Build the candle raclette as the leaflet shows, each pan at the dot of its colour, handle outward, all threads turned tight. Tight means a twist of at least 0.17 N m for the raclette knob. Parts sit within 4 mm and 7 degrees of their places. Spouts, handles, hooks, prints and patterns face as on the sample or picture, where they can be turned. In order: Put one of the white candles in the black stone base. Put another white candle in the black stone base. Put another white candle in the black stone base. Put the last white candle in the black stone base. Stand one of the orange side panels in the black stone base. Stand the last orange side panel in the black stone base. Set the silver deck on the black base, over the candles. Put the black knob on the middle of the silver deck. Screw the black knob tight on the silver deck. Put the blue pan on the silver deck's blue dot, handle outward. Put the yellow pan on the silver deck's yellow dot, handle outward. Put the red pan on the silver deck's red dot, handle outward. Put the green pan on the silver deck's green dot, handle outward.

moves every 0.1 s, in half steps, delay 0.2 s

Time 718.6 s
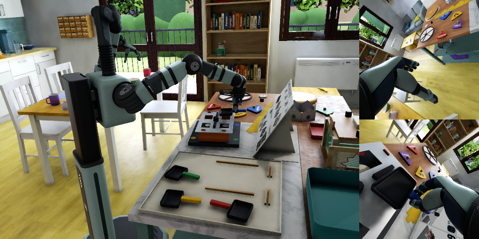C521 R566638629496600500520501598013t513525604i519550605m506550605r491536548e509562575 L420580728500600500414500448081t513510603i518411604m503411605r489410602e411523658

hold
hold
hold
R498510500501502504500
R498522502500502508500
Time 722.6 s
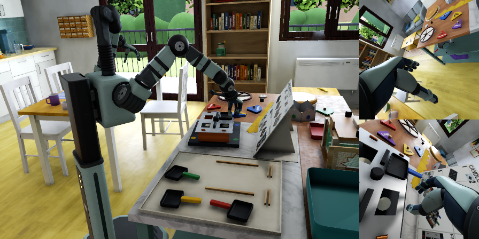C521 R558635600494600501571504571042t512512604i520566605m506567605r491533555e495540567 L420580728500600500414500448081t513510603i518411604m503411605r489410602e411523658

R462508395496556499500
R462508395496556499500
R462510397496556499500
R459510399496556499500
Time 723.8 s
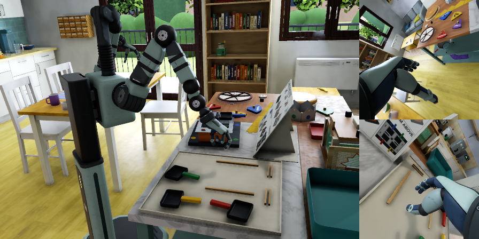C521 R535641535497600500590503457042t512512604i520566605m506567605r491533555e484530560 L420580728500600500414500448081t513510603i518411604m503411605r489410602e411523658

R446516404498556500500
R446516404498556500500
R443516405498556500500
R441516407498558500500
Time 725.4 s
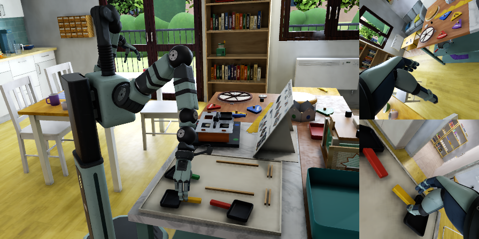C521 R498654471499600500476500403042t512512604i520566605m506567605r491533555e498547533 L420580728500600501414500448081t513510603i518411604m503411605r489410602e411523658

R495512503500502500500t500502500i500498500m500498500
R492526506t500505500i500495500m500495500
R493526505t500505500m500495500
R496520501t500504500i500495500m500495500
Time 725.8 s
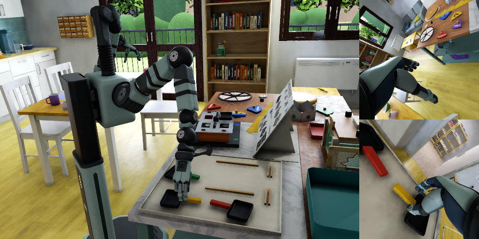C521 R497656471499600500475500403040t512513604i520565605m506566605r491533555e498548533 L420580728500600501414500448081t513510603i518411604m503411605r489410602e411523658

R498510500t500504500i500495500m500495500
R498502500498500498500t500504500i500495500m500495500
Ri500495500m500495500
Rt500504500i500495500m500495500
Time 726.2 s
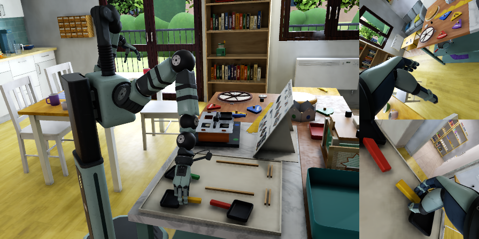C521 R497660472499600500475500403028t512518604i520559605m506559605r491533555e500551531 L420580728500600501414500448081t513510603i518411604m503411605r489410602e411523658

Rt500504500i500495500m500495500
Rt500504500i500495500m500494500
Rt500504500i500495500m500494500
Rt500502500i500494500m500494500
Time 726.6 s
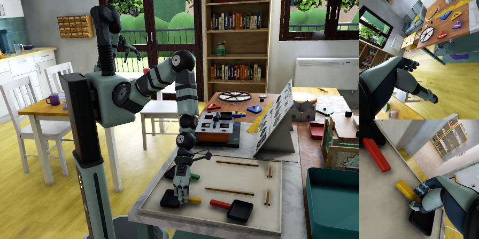C521 R497660472500600499475499403019t513522604i520554605m506554605r491533555e500552531 L420580728500600501414500448081t513510603i518411604m503411605r489410602e411523658

Rt500503499i500498499m500498499
Rt501512497i499496498m499495497r500501499
Rt502520494i499494497m499493496r500500497
Rt502521493i498492497m499491495
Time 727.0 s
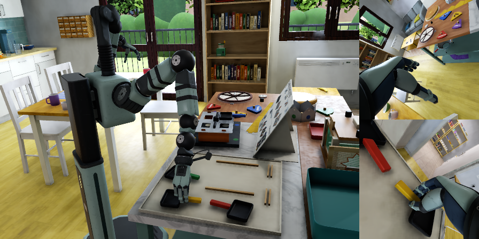C521 R497660472500600499475499403015t512522605i520549606m506550606r491533555e500551531 L420580728500600501414500448081t513510603i518411604m503411605r489410602e411523658

R498496502i498490496m499490495r500500498
R498482502t502520493r500500498
R502466502500498500500r500500498
R517450516500484500500r500500498
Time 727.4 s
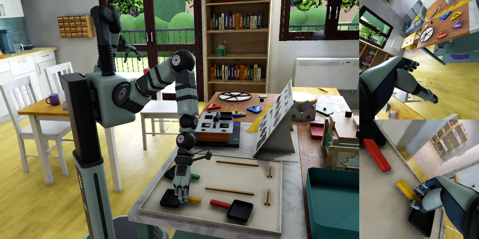C521 R497660472500600499475499403013t513524604i519550605m505550605r491534552e500551531 L420580728500600501414500448081t513510603i518411604m503411605r489410602e411523658

R533444534500468500500
R552450553500452500500r500501498
R565464568500442500500
R566472578500438500500
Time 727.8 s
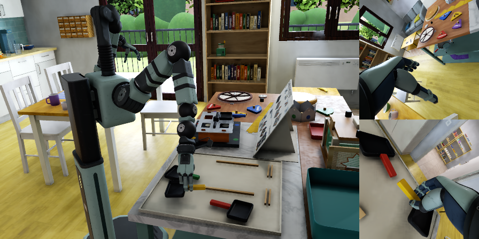C521 R501651475500600499487499401013t513524604i519550605m504549605r491534550e497544538 L420580728500600501414500448081t513510603i518411604m503411605r489410602e411523658

R562476581500436500500t501520493r500501499
R557476584500436498500
R554478590500438498500
R547480592500440500500r500501499
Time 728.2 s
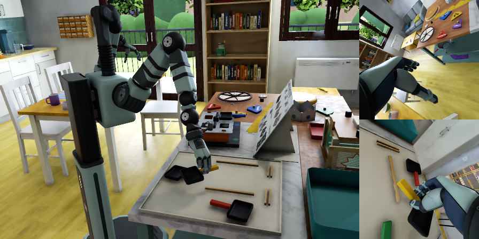C521 R515644492500600499533499406013t513524604i519550605m504549605r491535548e492536548 L420580728500600501414500448081t513510603i518411604m503411605r489410602e411523658

R543480594500440500500
R538480597500440500500e475484531
R531482599500442500500e481488541
R526484602500442500500e479488530
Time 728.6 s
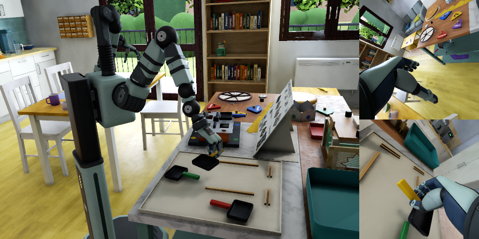C521 R527640515501600499576499435013t512524604i519550605m504550605r491536547e485531554 L420580728500600501414500448081t513510603i518411604m503411605r489410602e411523658

R520484603500440498500e477488519
R514484603500440498500e483492531
R510484603500440500500e483494531
R503486605500440500500e482492516
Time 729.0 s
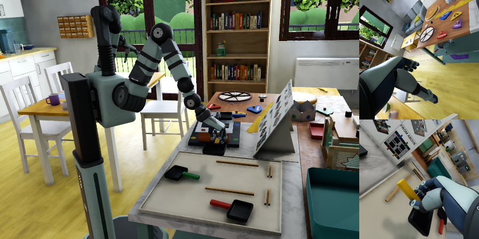C521 R533636538501600499597499475013t512524604i519550605m504550605r491536547e480528561 L420580728500600500414500448081t513510603i518411604m503411605r489410602e411523658

R497486606500440500500
R489486604500440500500
R485486603500438500500
R479486602500438498500
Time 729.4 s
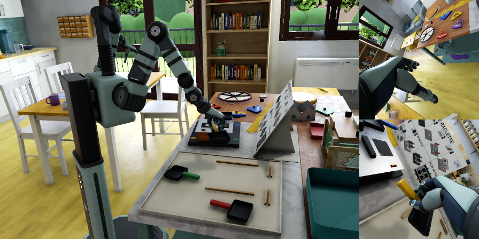C521 R533634561501600499598499520013t512524604i519550605m504550605r491536547e476527566 L420580728500600500414500448081t513510603i518411604m503411605r489410602e411523658

R473488601498438498500
R468490599498436500500
R461492600500434500500
R454496596500432500500
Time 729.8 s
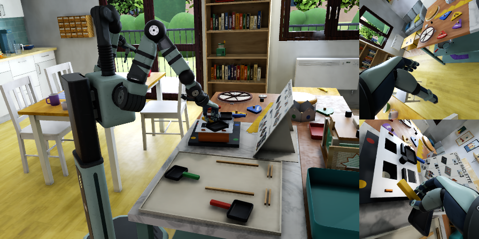C521 R528631584502600499578499563013t512524604i519550605m504550605r491536547e473526568 L420580728500600501414500448081t513510603i518411604m503411605r489410602e411523658

R451500590498432500500
R452510575498440500500
R458522558500452500500
R477528532500472500500
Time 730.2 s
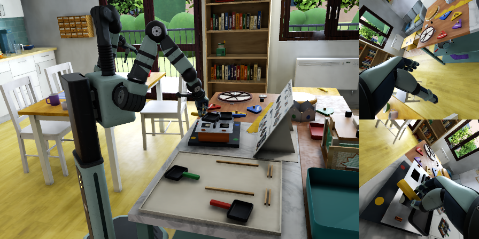C521 R518631604502600499537500593013t512524604i519550605m504550605r491536547e474526571 L420580728500600500414500448081t513510603i518411604m503411605r489410602e411523658

R492526510502490500500
R498514500
hold
hold
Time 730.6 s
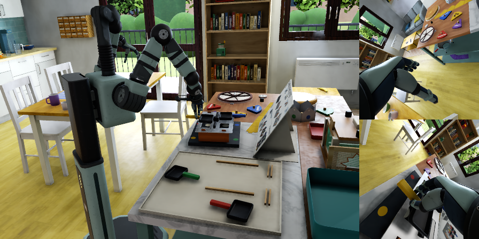C521 R514637611502600500519500598013t512524604i519550605m504550605r491536547e479530575 L420580728500600500414500448081t513510603i518411604m503411605r489410602e411523658

R498498498
hold
hold
hold
hold
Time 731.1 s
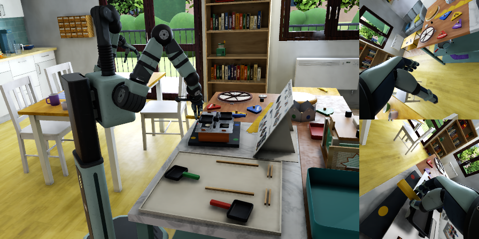C521 R514637611502600500520500598013t512524604i519550605m504550605r491536547e480530575 L420580728500600500414500448081t513510603i518411604m503411605r489410602e411523658

hold
R498498498
hold
Rt500520493i499490497
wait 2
R495512497498498498500
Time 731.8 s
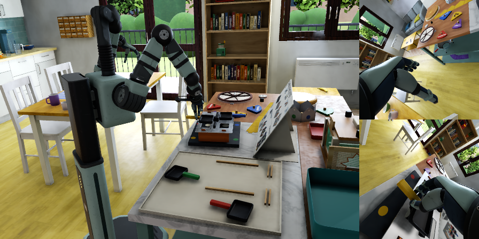C521 R514637611502600500520500598013t511524604i520549605m504550605r491536547e480530574 L420580728500600500414500448081t513510603i518411604m503411605r489410602e411523658

R493524496497498495500
R492524498
R496518499
R498514498t503520493m501489495
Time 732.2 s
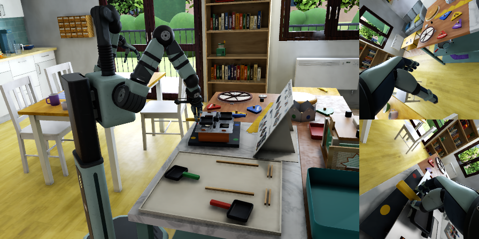C521 R513640610504600499519501598013t510525604i520549605m504550606r491536547e481532576 L420580728500600500414500448081t513510603i518411604m503411605r489410602e411523658

R498512498
hold
hold
hold
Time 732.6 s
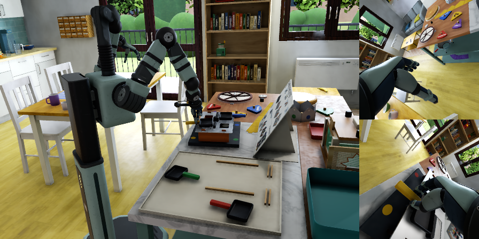C521 R513643610504600498519501598013t511524604i520549605m506550605r491536547e484534577 L420580728500600500414500448081t513510603i518411604m503411605r489410602e411523658

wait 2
R498498500500508500500
R496496499500516500500
R496498499500512500500t504520493m498490496
R498502500
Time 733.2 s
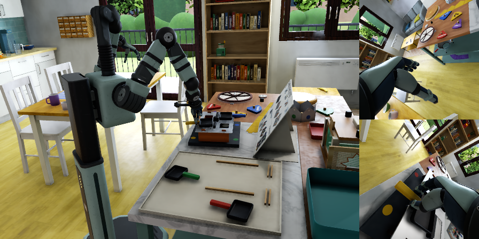C521 R513644610504600499520501598013t511524604i520549605m507550605r491536547e483533577 L420580728500600500414500448081t513510603i518411604m503411605r489410602e411523658

hold
hold
hold
hold
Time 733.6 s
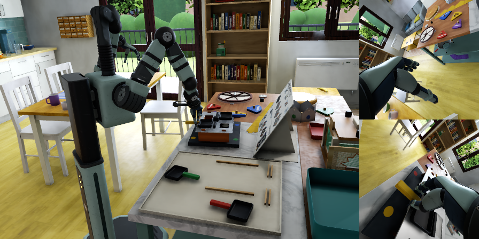C521 R513644611504600498526501596013t512524604i520549605m506550606r491536547e482533578 L420580728500600500414500448081t513510603i518411604m503411605r489410602e411523658

hold
Rt502511497i499495498m499494497
Rt500501500i500499500m500499500
Rt500499500i500501500m500501500
hold
Rt500500499i500501500m500501500
Ri500502500m500501500
Rt501496500i500505500m500505500
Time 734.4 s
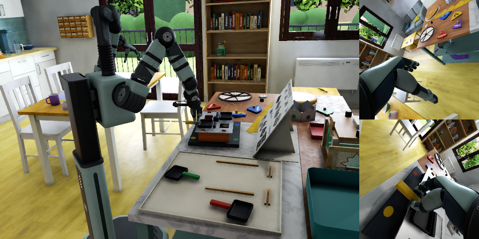C521 R513644611504600498526501596017t511522604i520551606m506552606r491536547e482533578 L420580728500600500414500448081t513510603i518411604m503411605r489410602e411523658

Rt501492500i500510500m500510499r500499504
Rt501490500i500512500m500512499r500498505
Rt500491500i500511499m499511499r500498506
Rt500496500i500507500r500499504
Rr500500503
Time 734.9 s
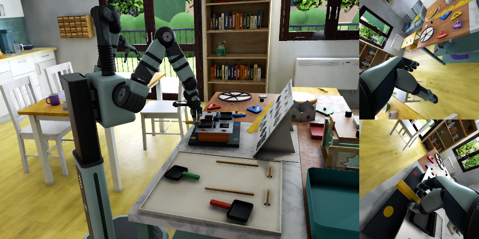C521 R513644611504600498526501596032t512515604i520560606m506561605r491535550e482533578 L420580728500600500414500448081t513510603i518411604m503411605r489410602e411523658

Rt500501500
hold
R498492498r500500501
R498480498e483490504
R505468489500508500500
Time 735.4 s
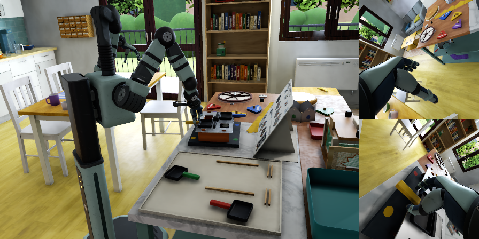C521 R513644611504600498526501596043t512512604i520567606m505567605r491534555e482533578 L420580728500600500414500448081t513510603i518411604m503411605r489410602e411523658

R514456472500520500500m500499500
R526458448502538498500
R540474423504556499500
R548490406504566501500
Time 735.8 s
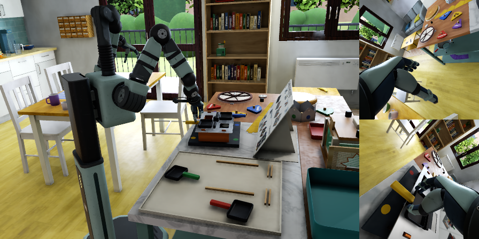C521 R514637608504600498533501594042t512512604i520567606m505567605r491534555e476529577 L420580728500600500414500448081t513510603i518411604m503411605r489410602e411523658

R547498402502568500500
R543502401502568500500
R539506400502566500500
R535508397502564498500
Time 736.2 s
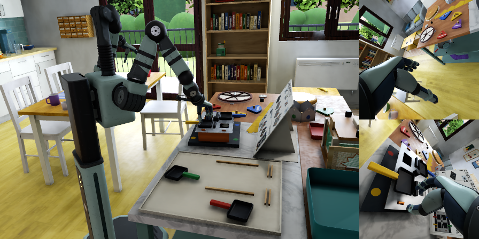C521 R524634590504600498572499569042t512512604i520567606m505566605r491534555e474526571 L420580728500600500414500448081t513510603i518411604m503411605r489410602e411523658

R531508396502562498500
R527508395502562500500
R526510395502562500500e526518514
R521510396500562500500e529520515
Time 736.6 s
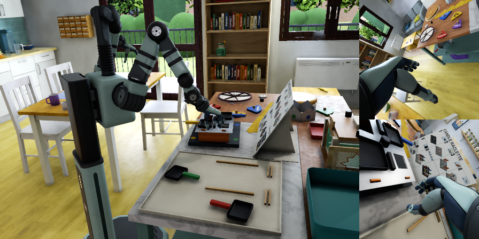C521 R532635568503600499596497527042t512512604i520567606m505566605r491534555e477527569 L420580728500600500414500448081t513510603i518411604m503411605r489410602e411523658

R517510395500562500500e533520507
R513510394502562500500
R511512394502562498500
R508512393500562498500
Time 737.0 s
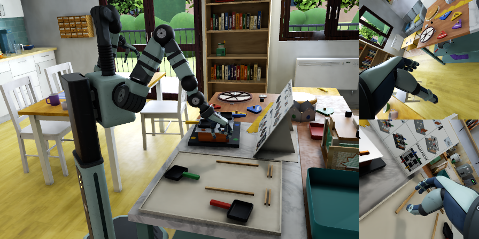C521 R538638545502600499598498480042t512512604i520567606m505566605r491534555e483531570 L420580728500600500414500448081t513510603i518411604m503411605r489410602e411523658

R504514392500560500500
R499514393502562500500
R495514394502562500500
R493514394500562500500
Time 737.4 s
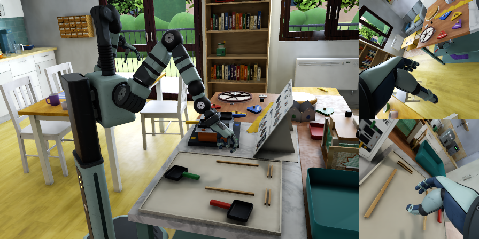C521 R540641521502600499578498438042t512512604i520567606m505566605r491534555e491537567 L420580728500600500414500448081t513510603i518411604m503411605r489410602e411523658

R491516393500564500500
R487518395500564500500
R482520396502564500500
R480520397502566500500
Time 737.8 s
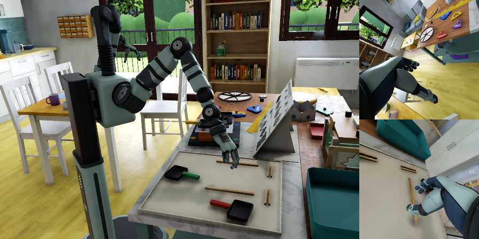C521 R539644498501600499540499409042t512512604i520567606m505566605r491534555e500544559 L420580728500600500414500448081t513510603i518411604m503411605r489410602e411523658

R478520399500568500500
R478522405500564500500
R478522415500558500500
R482520434500546502500
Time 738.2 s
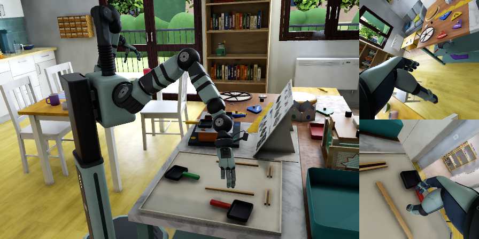C521 R536649475501600500491500400042t512512604i520567606m505566605r491534555e506554545 L420580728500600500414500448081t513510603i518411604m503411605r489410602e411523658

R487514458500530500500
R490506479500516500500
R495500495
R498498500
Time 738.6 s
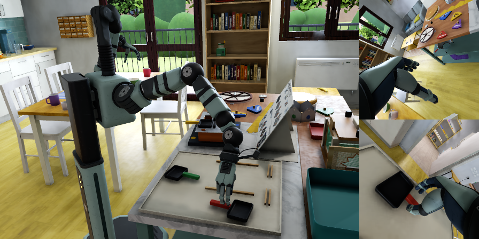C521 R533653461500600500459500409042t512512604i520567606m505566605r491534555e508564532 L420580728500600501414500448081t513510603i518411604m503411605r489410602e411523658

hold
hold
hold
hold
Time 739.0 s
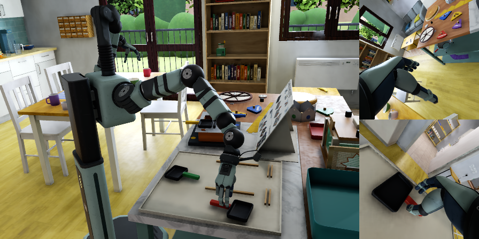C521 R532654459500600500455500411042t512512604i520567606m505566605r491534555e508565531 L420580728500600500414500448081t513510603i518411604m503411605r489410602e411523658

hold
R497496505
hold
hold
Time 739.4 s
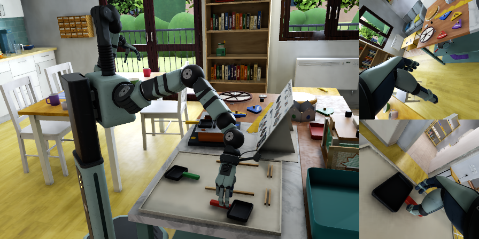C521 R532654459500600500455500411042t512512604i520567606m505566605r491534555e508565531 L420580728500600501414500448081t513510603i518411604m503411605r489410602e411523658

hold
R491508502498502500500t500503500i499496499m500497500
R487518505t500505500i499494499m500496500
R488522506i500495500m500496500
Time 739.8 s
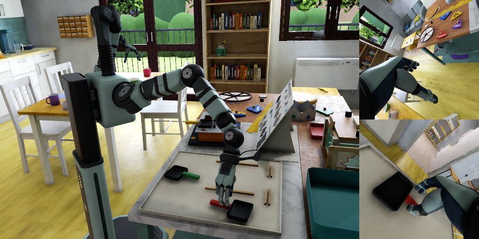C521 R532654460500600500455500411042t512512604i520567606m505566605r491534555e508565532 L420580728500600501414500448081t513510603i518411604m503411605r489410602e411523658

R493522503t500504500i500496500m500496500
R496518501t500504500i500496500m500496500
R498512502i500496500m500496500
Rt500504500i500496500m500496500
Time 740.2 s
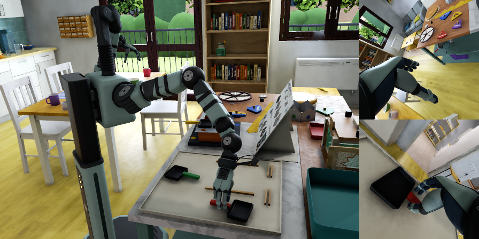C521 R530659460500600499454499411031t512517604i520560605m505561605r491534555e509567531 L420580728500600501414500448081t513510603i518411604m503411605r489410602e411523658

R498500500i500496500m500496500
Rt500504500i500496500m500496500
Rt500504500i500496500m500496500
Rt500504500i500496500m500496500
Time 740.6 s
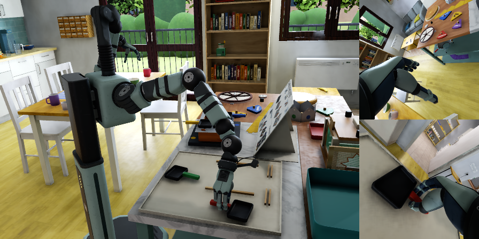C521 R531660460500600499454499411022t512521604i520555605m505556605r491534555e509568531 L420580728500600501414500448081t513510603i518411604m503411605r489410602e411523658

Rt500504500i500496500m500496500
Rt500499500i500499500m500496500
Rt500503499i500499499m500499499
R498498502t501512497i499496498m500497498r500500498
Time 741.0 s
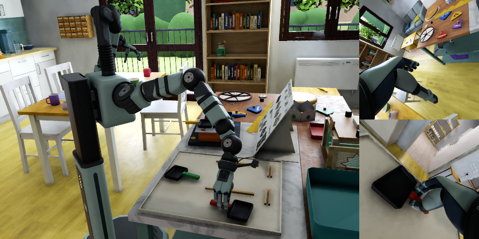C521 R531660460500600499454499411016t512524605i520552605m505552605r491534555e509569531 L420580728500600501414500448081t513510603i518411604m503411605r489410602e411523658

Rt502519494i499492498m500494497
Rt502520493i498491497m500492496r500500498
Ri498490497m500491496r500500498
Rr500500498
Rt502518494r500500498
